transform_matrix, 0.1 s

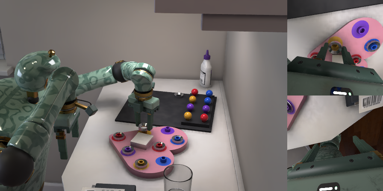R 369 -184 159, 0 0 -100, 0 -100 0, 110. L 561 119 60, 1 2 -100, 89 -47 0, 44. Base. Camera 713 -1133 808, -11 89 -44, 99 12 -1
right matrix: 1.000 0.000 -0.002 0.369 0.000 -1.000 0.000 -0.184 -0.002 0.000 -1.000 0.159; gripper: 0.110
left matrix: 0.465 0.885 0.006 0.561 0.885 -0.465 0.018 0.119 0.018 -0.003 -1.000 0.060; gripper: 0.044
base: 0.000 0.000 0.000

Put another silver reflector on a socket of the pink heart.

right matrix: 1.000 0.000 -0.001 0.369 0.000 -1.000 0.000 -0.184 -0.001 0.000 -1.000 0.160
left matrix: 0.465 0.885 0.006 0.562 0.885 -0.465 0.018 0.121 0.019 -0.003 -1.000 0.054; gripper: 0.041
